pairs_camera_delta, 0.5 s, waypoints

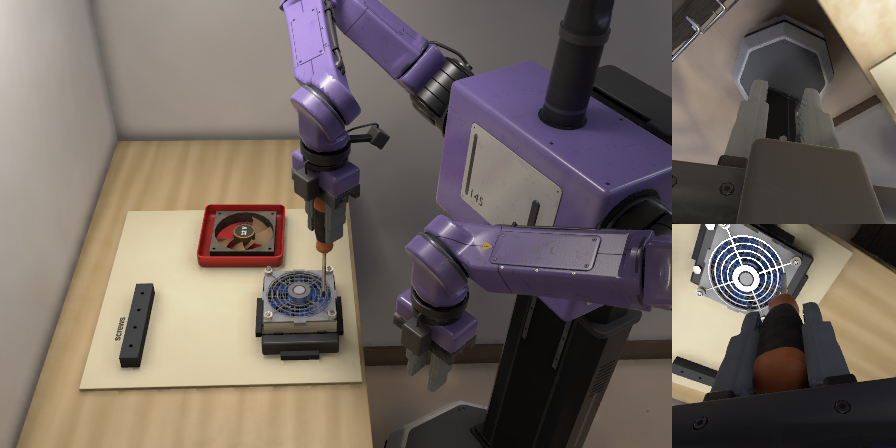R -16 4 1088, -1 77 64, 66 49 -57, 30. L 121 196 965, -2 77 64, -68 -48 55, 26. Camera 948, 2 -77 -64

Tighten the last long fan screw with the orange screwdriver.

R: position x=-45 y=-26 z=+31 rotation rx=+1.2 ry=-60.4 rz=-49.7 grip=-9 | L: position x=+0 y=+0 z=+0 rotation rx=+0.0 ry=-0.1 rz=-0.1
